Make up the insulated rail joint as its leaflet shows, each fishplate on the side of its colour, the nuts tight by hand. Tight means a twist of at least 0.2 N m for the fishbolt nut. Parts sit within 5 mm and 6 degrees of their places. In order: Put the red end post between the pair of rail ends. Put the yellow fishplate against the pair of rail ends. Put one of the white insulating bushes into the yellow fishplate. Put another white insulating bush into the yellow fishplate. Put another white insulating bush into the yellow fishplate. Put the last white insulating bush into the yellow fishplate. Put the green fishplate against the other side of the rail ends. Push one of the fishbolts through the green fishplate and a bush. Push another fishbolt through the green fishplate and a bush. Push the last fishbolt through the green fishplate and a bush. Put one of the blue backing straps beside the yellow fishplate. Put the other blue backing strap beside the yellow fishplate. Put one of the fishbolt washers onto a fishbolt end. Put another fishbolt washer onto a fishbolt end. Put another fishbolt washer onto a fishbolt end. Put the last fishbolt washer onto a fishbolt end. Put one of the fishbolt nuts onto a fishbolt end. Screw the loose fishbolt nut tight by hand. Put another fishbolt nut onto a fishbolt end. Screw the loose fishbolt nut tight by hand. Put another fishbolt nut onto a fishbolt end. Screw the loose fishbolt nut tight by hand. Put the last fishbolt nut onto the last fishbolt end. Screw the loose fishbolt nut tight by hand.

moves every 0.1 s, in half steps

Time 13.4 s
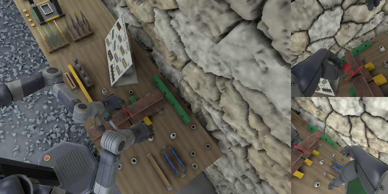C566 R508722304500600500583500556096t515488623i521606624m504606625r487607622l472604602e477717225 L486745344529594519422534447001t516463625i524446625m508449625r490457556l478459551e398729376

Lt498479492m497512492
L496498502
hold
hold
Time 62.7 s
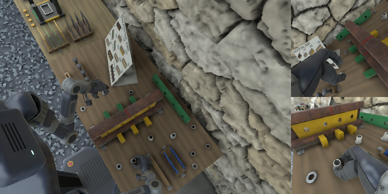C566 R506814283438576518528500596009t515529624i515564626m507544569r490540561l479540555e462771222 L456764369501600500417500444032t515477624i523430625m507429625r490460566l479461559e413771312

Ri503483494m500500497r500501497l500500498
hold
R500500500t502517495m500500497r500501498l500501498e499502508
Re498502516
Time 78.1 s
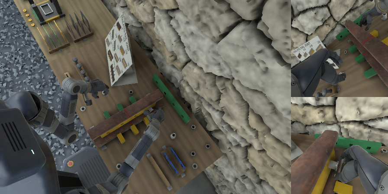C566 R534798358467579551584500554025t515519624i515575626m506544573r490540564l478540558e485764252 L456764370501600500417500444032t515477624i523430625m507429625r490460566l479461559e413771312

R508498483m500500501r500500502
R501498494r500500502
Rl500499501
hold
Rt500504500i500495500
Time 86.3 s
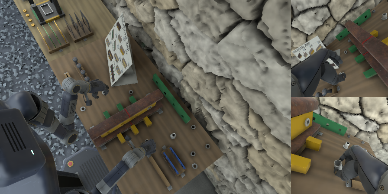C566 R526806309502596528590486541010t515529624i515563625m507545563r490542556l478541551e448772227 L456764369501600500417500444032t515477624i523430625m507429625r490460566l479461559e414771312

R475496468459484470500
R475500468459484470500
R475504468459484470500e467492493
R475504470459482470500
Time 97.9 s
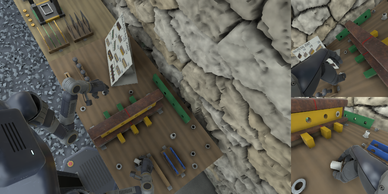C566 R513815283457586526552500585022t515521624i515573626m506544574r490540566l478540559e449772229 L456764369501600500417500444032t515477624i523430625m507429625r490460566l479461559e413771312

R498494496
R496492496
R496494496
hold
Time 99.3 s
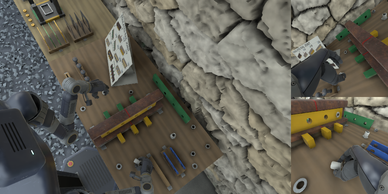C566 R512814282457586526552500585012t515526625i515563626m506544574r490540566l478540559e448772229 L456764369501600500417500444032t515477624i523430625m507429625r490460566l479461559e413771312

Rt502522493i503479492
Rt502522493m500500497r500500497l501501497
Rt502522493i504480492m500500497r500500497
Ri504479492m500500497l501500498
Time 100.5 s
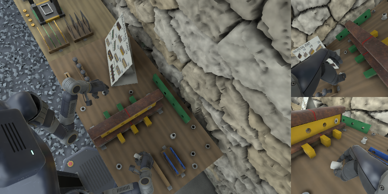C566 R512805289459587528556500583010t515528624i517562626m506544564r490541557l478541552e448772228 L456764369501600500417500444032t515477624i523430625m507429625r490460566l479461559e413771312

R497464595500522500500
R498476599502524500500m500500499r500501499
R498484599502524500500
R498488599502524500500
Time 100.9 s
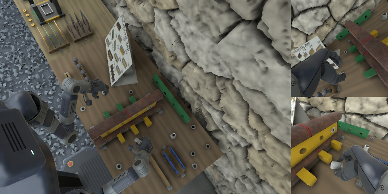C566 R513799313464586536571500571010t515528624i517562626m506545563r490542556l478542551e453772228 L456764369501600500417500444032t515477624i523430625m507429625r490460566l479461559e413771312

R498490601502526500500
R498492601500526500500
R498492601500524498500
R499492589502522498500
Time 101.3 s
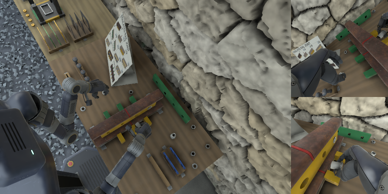C566 R513797336472586542582499557010t515528624i517562626m506545563r490542556l478542551e463772234 L456764370501600500417500444032t515477624i523430625m507429625r490460566l479461559e413771312

R499494566502518500500
R498496540502512500500
R500498516
Rt503521493r499501500
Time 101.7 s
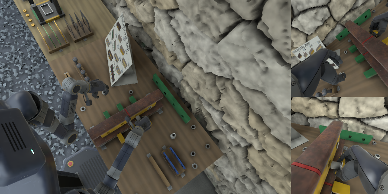C566 R513797344475586544586499551010t515528624i517562626m506545563r490542556l478542551e468771239 L456764370501600500417500444032t515477624i523430625m507429625r490460566l479461559e413771312

hold
hold
hold
hold
R500500496
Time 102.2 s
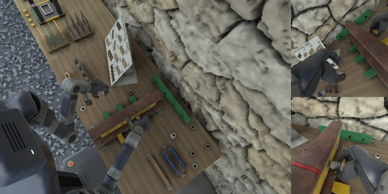C566 R513797344475586545586499551010t516528624i517562626m506545562r489543556l478542551e468771239 L456764370501600500417500444032t515477624i523430625m507429625r490460566l479461559e413771312

hold
hold
hold
R494496503489500493500
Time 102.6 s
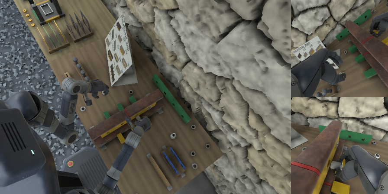C566 R513797343476587544586499551010t516528624i517562626m506545562r489543556l478542551e468771239 L456764370501600500417500444032t515477624i523430625m507429625r490460566l479461559e413771312

R491494507479502486500
R491492511474502482500
R493494509476502482500
R495496507485502489500
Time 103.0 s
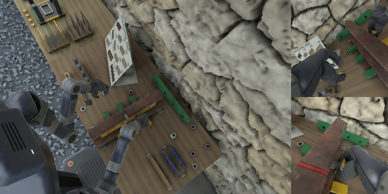C566 R512796345487595528587497550010t516528624i517562626m506545562r489543556l478542551e472770244 L456764370501600500417500444032t515477624i523430625m507429625r490460566l479461559e413771312

R492496505
R494492503
R498490500502498502500
R500496498511500507500
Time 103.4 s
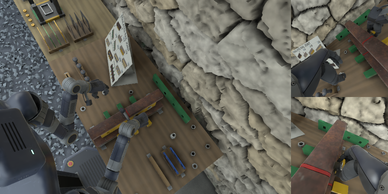C566 R511795346486595528587498550010t516528624i517562626m506545562r489543556l478542551e472769246 L456764370501600500417500444032t515477624i523430625m507429625r490460566l479461559e413771312

R502504496521500514500
R500508496528500517500
R500508496526500518500
R496506500519500512500
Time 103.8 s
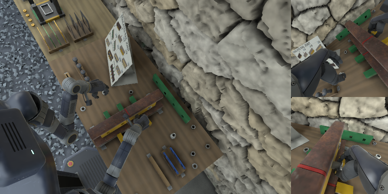C566 R511797346475586545587499550010t516528624i517562626m506545562r489543556l478542551e469771241 L456764369501600500417500444032t515477624i523430625m507429625r490460566l479461559e413771312

R494504505511500507500
R495504507504502504500
R495500507
hold
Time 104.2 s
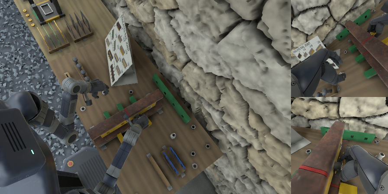C566 R510797348474584548587499549010t516528624i517562626m506545562r489543556l478542551e468771240 L456764370501600500417500444032t515477624i523430625m507429625r490460566l479461559e413771312

R498500500
R498500500
hold
Rt502516496i501484495
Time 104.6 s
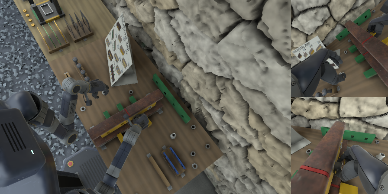C566 R510797348474584548587499549010t516528624i517562626m506545562r489543556l478542551e468771240 L456764369501600500417500444032t515477624i523430625m507429625r490460566l479461559e413771312

Rt501505499i500494499
Rt500499500i500501500
Rt500498500i501502500
Rt500497500i501503500
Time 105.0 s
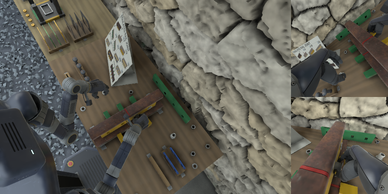C566 R510797348474584548587499549014t516526624i516565626m506545562r489543556l478542551e468771240 L456764370501600500417500444032t515477624i523430625m507429625r490460566l479461559e413771312

Rt500496500i500504500
Rt500491500i500509500m500499505r500498503l500499504
Ri499508499m500499506r500499503l500499503
Rm500500506r500498507l501498505
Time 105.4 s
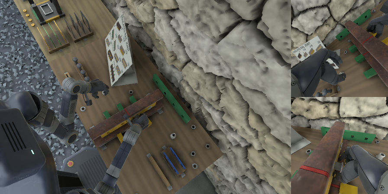C566 R510797348474584548587499549025t515518624i516573625m506544567r490542559l478540554e468771240 L456764370501600500417500444032t515477624i523430625m507429625r490460566l479461559e413771312

Rt500497500m500500506r500500504l501500503
R500500496m500500505r500500504l500500503
R505500487m500499504l500500503
R512500477t500502500r500500502l500500502
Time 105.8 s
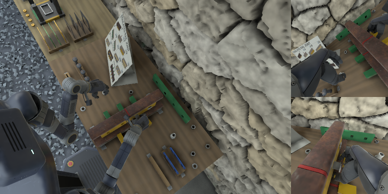C566 R511797347474584548587499549027t515516624i515574625m506543573r490541564l478540558e468771240 L456764370501600500417500444032t515477624i523430625m507429625r490460566l479461559e413771312

R515500470t500503500m500500501
R515502472r500499501l501500501
R508500483
Rr500499501
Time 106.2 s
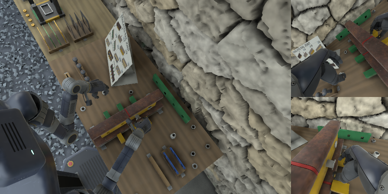C566 R514798342474584548587499549025t515519624i515574625m506544574r490540565l479540559e466772237 L456764369501600500417500444032t515477624i523430625m507429625r490460566l479461559e413771312

Rl500499501
hold
hold
hold
Rl501500500
R498498500
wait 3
Rt500508500i500493500
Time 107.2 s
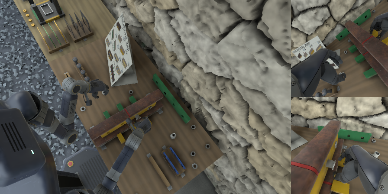C566 R513798342474584548587499549025t515519624i515574625m506544574r490540566l479539560e466772237 L456764370501600500417500444032t515477624i523430625m507429625r490460566l479461559e413771312

Rt500511500i500489500
Rt500511500i500489500
Rt500501500i500499500
Rt501507498i501493498m500500499r500500499l500500498
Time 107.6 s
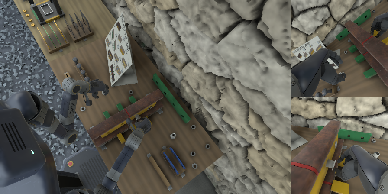C566 R513798342474584548587499549009t515529624i516564625m506544574r490540566l479539560e466772237 L456764370501600500417500444032t515477624i523430625m507429625r490460566l479461559e413771312

Rt500503500i500497500m500500501r501500500l500500499
Rt500502501l500500501
Rt499500501m500500501r500500501l500500501
Rt500506498i501494498m500500499r500500499l500501500
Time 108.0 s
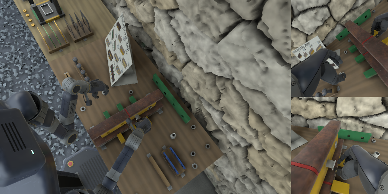C566 R513798342474584548587499549005t515532624i516561625m506544575r490540566l479539560e466772237 L456764370501600500417500444032t515477624i523430625m507429625r490460566l479461559e413771312

Rt500501500i499500500m500500499r499500500l501500500
R496500502t501507498i501494498m500500499r500500499l501500499
R491500509t501512496i502489496m500500497r500500497l500500497
R487498515t502517494i503484494l500500497
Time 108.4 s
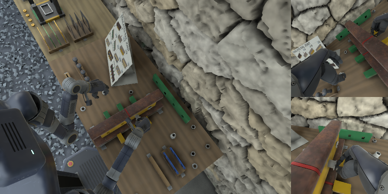C566 R512798344474584548587499549000t516541622i517553622m506544572r490540564l479539558e467771238 L456764369501600500417500444032t515477624i523430625m507429625r490460566l479461559e413771312

R486498518t499493502i498507502m500500501r500500502l500500501
R486498518i498509503r500500502l500500502
R486500518r500500502
R484500520t501490503i498510503r500500501l500500501
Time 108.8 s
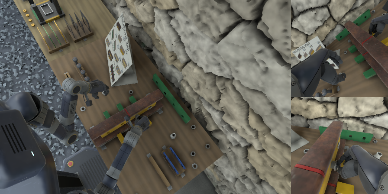C566 R511797346474584548588499548000t514541622i517553623m506544574r490540565l478539559e468771239 L456763369500600500417500444032t515477624i523430625m507429625r490460566l479461559e413771312

Rt501488504i498512504
Rt502487504i498513504
Rt502485504i497515504
Rt502483504i497517504
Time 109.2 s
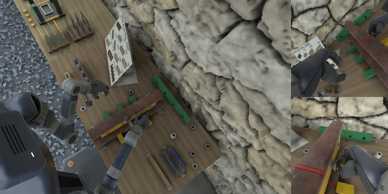C566 R512797346474584548588500548000t514541622i517553623m506544574r490540566l478539560e468771240 L456763369500600500417500444032t515477624i523430625m507429625r490460566l479461559e414771312

R485502516t503481504i497519504
R491502511t503480505i497520505
R495502509t504478505i497522505
Rt503478504i496524505
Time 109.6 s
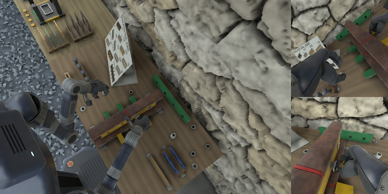C566 R512797346474584548588499548000t515536624i516558625m506544574r490540566l478539560e468771240 L456763369500600500417500444032t515477624i523430625m507429625r490460566l479461559e414771312

Rt503478503i496526505
R484502506i500503500
R480502500i502488498
R480504498t506484502i502486498
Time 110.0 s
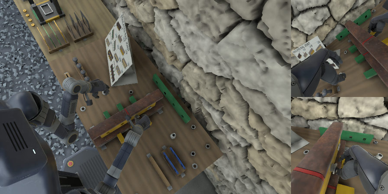C566 R512797347474584548587499549007t513533624i515567627m507544574r490540566l478539560e468771240 L456764370500600500417500444032t515477624i523430625m507429625r490460566l479461559e413771313

R482506498i501491498 L494498499500500500500
R484508502
R484508504t506483502 L498500500
R483506508
